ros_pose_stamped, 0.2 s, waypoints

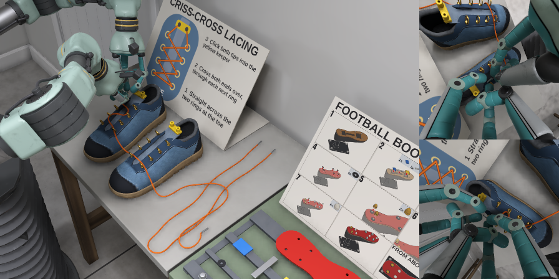R 509 122 148, 36 39 -85, -68 -51 -52, 7, tips 0 24 111, 5 1 144, -6 1 144. L 526 137 154, -14 -42 -90, -80 -49 35, 21, tips 0 -28 102, 12 -7 146, -12 -6 146. Base. Camera 460 -954 1000, 18 69 -70, 97 -26 0
right_pose: {position: {x: 0.5091, y: 0.1218, z: 0.1476}, orientation: {x: -0.866, y: 0.419, z: -0.081, w: 0.263}}
right_gripper: {position: 0.0074}
right_thumb: {thumb_x: 0.0000, thumb_y: 0.0244, thumb_z: 0.1109}
right_index: {index_x: 0.0051, index_y: 0.0007, index_z: 0.1444}
right_middle: {middle_x: -0.0056, middle_y: 0.0009, middle_z: 0.1443}
left_pose: {position: {x: 0.5256, y: 0.1371, z: 0.1537}, orientation: {x: 0.862, y: -0.454, z: 0.036, w: 0.224}}
left_gripper: {position: 0.0214}
left_thumb: {thumb_x: 0.0000, thumb_y: -0.0285, thumb_z: 0.1018}
left_index: {index_x: 0.0123, index_y: -0.0067, index_z: 0.1462}
left_middle: {middle_x: -0.0120, middle_y: -0.0065, middle_z: 0.1463}
base: {forward: 0.0000, left: 0.0000, turn_left: 0.000}

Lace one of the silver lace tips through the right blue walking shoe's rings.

right_pose: {position: {x: 0.4945, y: 0.1250, z: 0.1347}, orientation: {x: -0.882, y: 0.403, z: -0.085, w: 0.230}}
right_gripper: {position: 0.0167}
right_thumb: {thumb_x: 0.0000, thumb_y: 0.0242, thumb_z: 0.1117}
right_index: {index_x: -0.0119, index_y: -0.0032, index_z: 0.1336}
right_middle: {middle_x: 0.0116, middle_y: -0.0027, middle_z: 0.1335}
left_pose: {position: {x: 0.5275, y: 0.1517, z: 0.1549}, orientation: {x: 0.852, y: -0.466, z: 0.046, w: 0.234}}
left_gripper: {position: 0.0213}
left_thumb: {thumb_x: 0.0000, thumb_y: -0.0286, thumb_z: 0.1018}
left_index: {index_x: 0.0128, index_y: -0.0068, index_z: 0.1464}
left_middle: {middle_x: -0.0126, middle_y: -0.0064, middle_z: 0.1461}
base: {forward: 0.0000, left: -0.0002, turn_left: 0.000}
